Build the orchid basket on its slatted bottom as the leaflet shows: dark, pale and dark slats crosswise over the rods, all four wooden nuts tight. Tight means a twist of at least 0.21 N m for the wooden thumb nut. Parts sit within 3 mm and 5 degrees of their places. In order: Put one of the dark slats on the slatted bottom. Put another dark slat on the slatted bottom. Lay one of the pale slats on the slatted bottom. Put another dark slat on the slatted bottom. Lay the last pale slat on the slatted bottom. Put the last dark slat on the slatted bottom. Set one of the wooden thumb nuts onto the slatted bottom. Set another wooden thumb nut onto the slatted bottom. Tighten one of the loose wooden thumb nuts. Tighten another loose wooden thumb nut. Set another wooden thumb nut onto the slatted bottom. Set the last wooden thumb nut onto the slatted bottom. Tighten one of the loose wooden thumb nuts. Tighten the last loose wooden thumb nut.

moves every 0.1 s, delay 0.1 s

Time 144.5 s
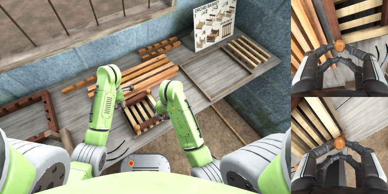C562 R522671314500600500600500490023t519481646i518520646m482505641r482494641e549622243 L463671332500600500518500402023t519520646i518480646m482494641r482505641e451627258 E500562

R492499502500552500500t500515495i500479492m500494498r500506498 L501499507500553500500t500483494i500526490m500510496r500490496
R493499504501554500500t500514495i500480492m500495498r500504498 L503499507500555500500t500484495i500524491m500508497r500492497
R494499505500555500500t500512496i500482494m500497499r500502499 L505499506500555500500t500485495i500523491m500507497r500493497
R495499506500554500500t500510497i500484495m500499500r500501500 L506500505501555500500t500486495i500521492m500506498r500495498
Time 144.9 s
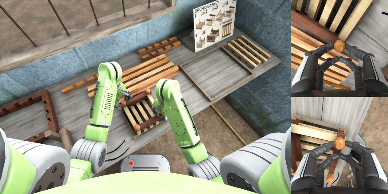C562 R519671316500600500564500423024t519481646i518521646m482505642r482493642e548626246 L464671336500600500443499418024t519520646i518480646m482494642r482505642e451624261 E500562

R497499507500554500500t500509497i500486495m500501500r500499500 L507500503501556499500t500488496i500518494m500503499r500497499
R499499507500555500500t500508498i500487496m500502501r500498501 L508500502500556500500t500490497i500516495m500501500r500499500e502487502
R500499507500554500500t500507498i500488496m500503501r500497501 L509500500500555500500t500491497i500515495m500499500r500501500e502487502
R501500507500554500500i500489496e497505507 L509500498500555500500t500492497i500513495r500502500
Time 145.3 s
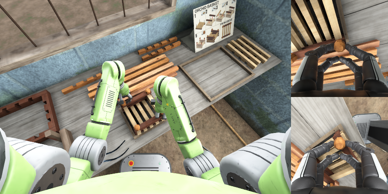C562 R518671319500600500486500401025t519480647i518521647m482507643r482491643e546631250 L467671338500600500401500489024t519520647i518480647m482493643r482506643e452620263 E500562

R503500506500554500500t500507498i500490497m500503501r500497501e498502506 L508500496500555500500i500511497m500498501r500502501
R505499505500554500500t500506498i500491497e499501505 L507500495500554500500t500492498r500502501
R506499504500554500500e500500503 L506500493500554499500t500491497i500513496m500501500r500499500e500496498
R507499503500554500500e500500501 L505500492500555499500i500514495e500500494
